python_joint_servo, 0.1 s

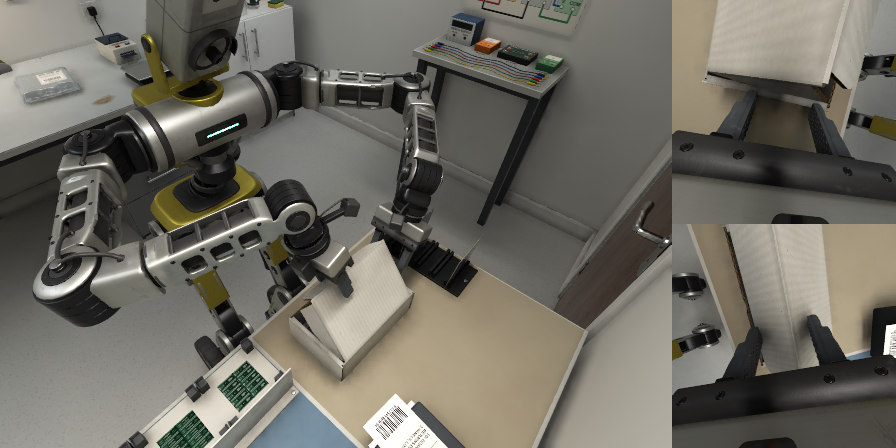R joints 90 28 -78 97 -92 83 -26, 474 -31 153, 17 27 -95, 98 6 19, 53. L joints 90 45 -95 96 -74 65 -40, 476 122 74, 2 -42 -91, -100 -6 0, 60. Torso joints 385. Base. Camera 748 -314 707, -48 50 -72, 70 71 3
right.servo_j([1.570, 0.486, -1.366, 1.695, -1.606, 1.456, -0.446])
right.gripper.move(0.053)
left.servo_j([1.577, 0.788, -1.660, 1.672, -1.299, 1.141, -0.698])
left.gripper.move(0.060)
torso.move(0.385)
base.move(0.000, 0.000, 0.000)

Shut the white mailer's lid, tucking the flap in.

right.servo_j([1.534, 0.537, -1.413, 1.847, -1.772, 1.370, -0.353])
right.gripper.move(0.050)
left.servo_j([1.573, 0.785, -1.661, 1.664, -1.298, 1.141, -0.704])
